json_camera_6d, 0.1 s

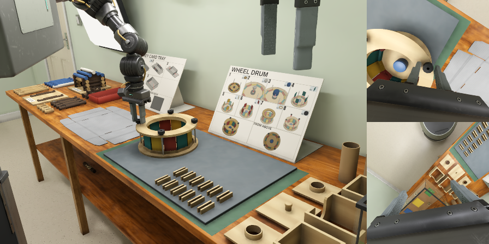R 139 -97 459, 6 93 35, -10 -35 93, 110. L -174 -11 1286, 6 93 36, -78 -18 60, 34. Base. Camera 552, -6 -93 -35
{"right": {"position": [0.139, -0.097, 0.459], "rotation": [-0.993, 0.095, -0.074, -0.102, -0.346, 0.933], "gripper": 0.110}, "left": {"position": [-0.174, -0.011, 1.286], "rotation": [-0.628, 0.312, -0.712, -0.776, -0.182, 0.605], "gripper": 0.034}, "base": [0.000, 0.000, 0.000]}

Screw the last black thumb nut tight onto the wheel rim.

{"right": {"position": [0.139, -0.097, 0.459], "rotation": [-0.993, 0.095, -0.074, -0.102, -0.346, 0.933], "gripper": 0.110}, "left": {"position": [-0.174, -0.011, 1.286], "rotation": [-0.628, 0.312, -0.712, -0.776, -0.182, 0.605], "gripper": 0.000}, "base": [0.000, 0.000, 0.000]}
